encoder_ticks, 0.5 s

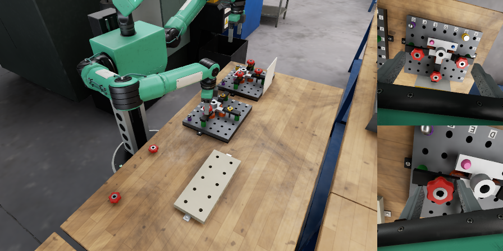R joints 104 14 -99 98 -77 83 -129, 526 35 110, 0 0 -100, -52 86 0, 55. L joints 12 114 10 117 122 -98 39, 386 453 285, 0 -1 -100, -18 98 -1, 110. Torso joints 567. Base. Camera 1070 -683 824, -50 54 -67, 75 66 -4
3236,2207,921,3161,1174,2989,579,55,2185,3349,2159,3380,3435,938,2493,110,567,0,0,2048

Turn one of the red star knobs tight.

3235,2207,922,3160,1174,2991,563,19,2185,3349,2159,3380,3435,938,2493,110,567,0,0,2048
